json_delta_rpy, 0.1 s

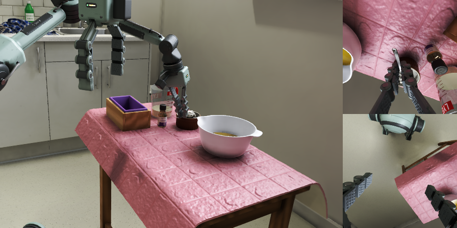R 474 85 288, 0 0 -100, 0 100 0, 116. L 529 595 71, 21 20 -96, -97 18 -18, 6. Camera 736 -458 444, -21 92 -34, 97 25 7

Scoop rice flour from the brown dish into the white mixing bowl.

{"left": {"position": {"x": -1.1, "y": -1.9, "z": 0.5}, "rotation": {"roll": 3.0, "pitch": -2.0, "yaw": 0.3}, "grip": 0.00}}
